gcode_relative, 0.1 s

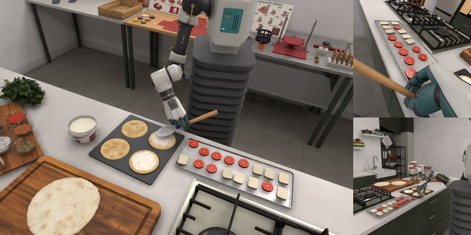R 421 -164 52, -15 32 -94, 91 41 0, 11, tips 15 32 124, 25 58 126, 7 59 125, -10 43 56, -22 42 51. Base. Camera 1224 -161 758, -77 -4 -64, -10 99 6

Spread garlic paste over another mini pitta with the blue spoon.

G91 G1 X7.6 Y8.6 Z-0.3 A0.0 B0.0 C0.0 S0.0
